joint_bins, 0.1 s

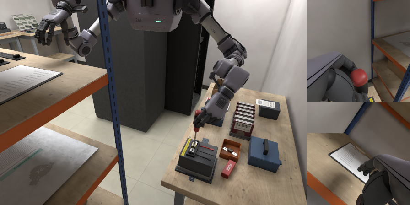R joints 38 23 123 -155 106 -170, 536 -223 543, 26 -1 -97, 97 5 26, 96, tips 15 -12 123, 26 105 124, 5 106 125, -16 106 122, -40 102 103. L joints 0 49 104 69 -59 13, 486 397 283, -4 -46 -88, -100 5 2, 25, tips 14 -27 124, 22 -67 125, 5 -66 125, -12 -43 56, -28 -41 51. Torso joints 749. Base. Camera 1144 476 755, -79 -33 -52, -39 92 0

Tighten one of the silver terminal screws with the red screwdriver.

128 128 128 128 128 128 255 128 128 128 128 128 128 128 128 128 128 128 128 128 128 128 120 116 139 81 126 177 26 128 128 128 128 128 128 128 128 128 128 128 128 128 128 128 128 128 128 128
